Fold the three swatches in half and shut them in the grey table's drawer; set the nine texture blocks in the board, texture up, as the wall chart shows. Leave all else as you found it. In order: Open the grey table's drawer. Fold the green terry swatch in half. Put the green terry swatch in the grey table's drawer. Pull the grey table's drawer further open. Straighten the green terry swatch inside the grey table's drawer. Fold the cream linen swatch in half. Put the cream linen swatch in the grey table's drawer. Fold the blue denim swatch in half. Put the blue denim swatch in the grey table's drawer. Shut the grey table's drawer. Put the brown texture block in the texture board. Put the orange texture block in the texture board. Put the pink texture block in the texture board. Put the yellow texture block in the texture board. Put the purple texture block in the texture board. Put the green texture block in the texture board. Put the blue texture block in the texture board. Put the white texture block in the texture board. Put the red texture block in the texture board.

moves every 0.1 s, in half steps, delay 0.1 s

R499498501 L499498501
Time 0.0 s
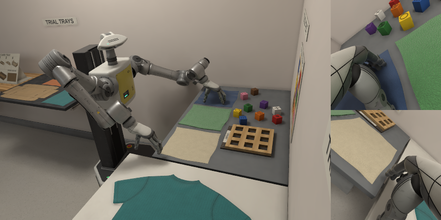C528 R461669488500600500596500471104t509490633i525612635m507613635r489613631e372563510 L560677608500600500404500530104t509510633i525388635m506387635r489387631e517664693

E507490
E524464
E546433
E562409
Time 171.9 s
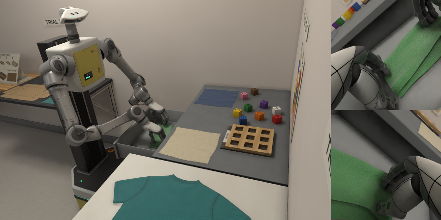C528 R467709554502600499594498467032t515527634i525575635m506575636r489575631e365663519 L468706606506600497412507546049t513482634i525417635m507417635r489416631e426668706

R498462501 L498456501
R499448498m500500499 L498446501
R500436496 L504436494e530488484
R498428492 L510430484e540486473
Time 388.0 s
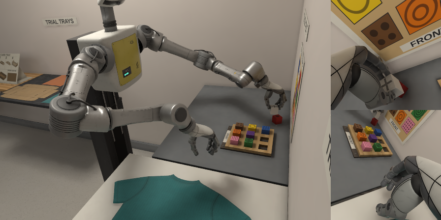C528 R522649448498600501596501527038t514524634i525578636m507578636r489579631e417576411 L625656535503600500401503515031t515473634i526426635m507425636r489432631e545608612

L452496427498514501500t502477493
L451496426498514501500t502478493
L449496426500512500500t502478493e495498454
L450496428500512500500t502478493
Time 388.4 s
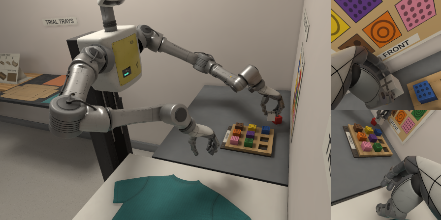C528 R522649448498600501596501527038t514524634i525578636m507578636r489579631e417576411 L614656516503600500403503526031t515473634i526426635m507425636r489432631e544609601

L452496427498514501500t503477493
L452498427498514501500t503477494
L453498429500512500500t503478494
L461506443500510500500t503478494m500509497
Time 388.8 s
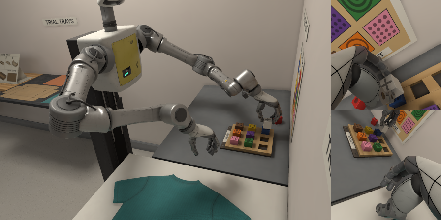C528 R522649448498600501596501527038t514524634i525578636m507578636r489579631e417576411 L604656501502600499406503535031t515473634i526426635m507425636r489432631e541609592

L472516458500508500500t503477493
L484532479t503477493
L493538494t503477493e487510486
L497536503t503477493e493508494
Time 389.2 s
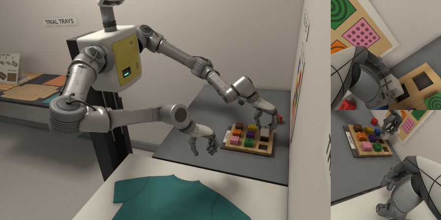C528 R522649448498600501596501527038t514524634i525578636m507578636r489579631e417576411 L600661494502600500408502538031t515473634i526426635m507425636r489432631e539611587

L500522504t503477493e495504494
L499510503t503477494
Lt503477494
L497498503t503477493
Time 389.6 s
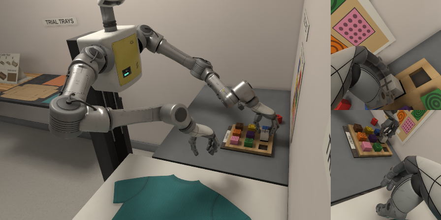C528 R522649448498600501596501527038t514524634i525578636m507578636r489579631e417576411 L601666494502600500408502538031t515473634i526426635m507425636r489432631e538612586

Lt503477493
L499498503t503477493
hold
L499500503
L499502503
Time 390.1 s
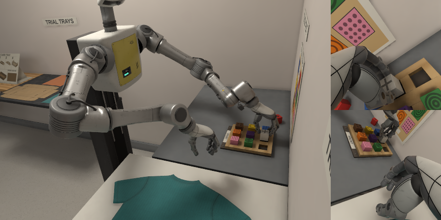C528 R522649448498600501596501527038t514524634i525578636m507578636r489579631e417576411 L601666494502600499408502538031t515473634i526426635m507425636r489432631e538612586

L499502503
L499502503
L499504503
L499506503
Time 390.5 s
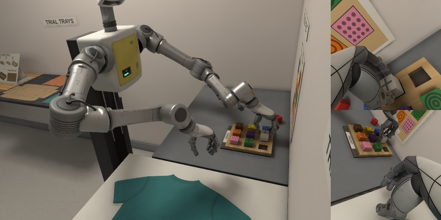C528 R522649448498600501596501527038t514524634i525578636m507578636r489579631e417576411 L601667494502600499408502538031t515473634i526426635m507425636r489432631e538613586

L499508503
L497508503
L497508503
L499506503
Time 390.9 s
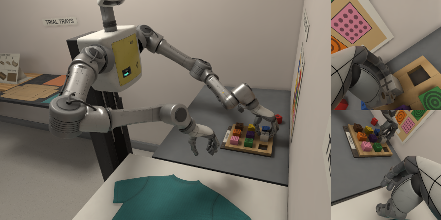C528 R522649448498600501596501527038t514524634i525578636m507578636r489579631e417576411 L601669494502600499408502538031t515473634i526426635m507425636r489432631e537613586

L499506503
L499504503
L499504503
hold
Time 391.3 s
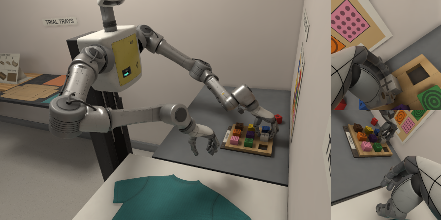C528 R522649448498600501596501527038t514524634i525578636m507578636r489579631e417576411 L601670494502600499408502538031t515473634i526426635m507425636r489432631e537614585

hold
Lt502488498i499507499m500504499
Lt500501500i500501500m500501500
Li500499500m500499500r500499500
hold
L497500503t500500499i500499500m500499500r500498500
Lt500501500i500499500m500499500r500498500
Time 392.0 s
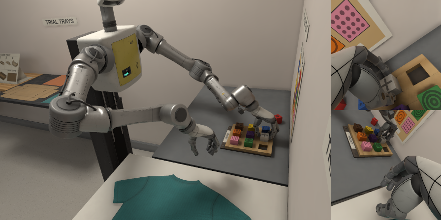C528 R522649448498600501596501527038t514524634i525578636m507578636r489579631e417576411 L601671494502600499408502538034t514475634i526425636m507424636r489432631e536614585

Lt499504500i500495500m500495500r500495500
Lt499507500i500492499m500492499r500489500
Lt499506500i499493500m499494500r500488500
Li499497500r500491500
